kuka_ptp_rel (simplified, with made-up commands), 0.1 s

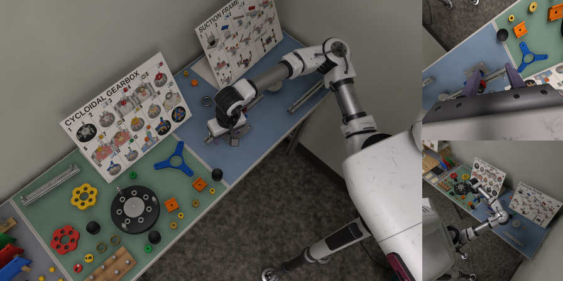R joints 14 104 -82 115 -74 91 98, 546 309 199, 0 0 -100, -6 100 0, 55. Torso joints 681. Base. Camera 79 569 1227, 41 -19 -89, -39 -92 1

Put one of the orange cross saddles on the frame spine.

PTP_REL {A1 -1.82, A2 -0.39, A3 -0.50, A4 -0.56, A5 -0.54, A6 -0.09, A7 -2.81}
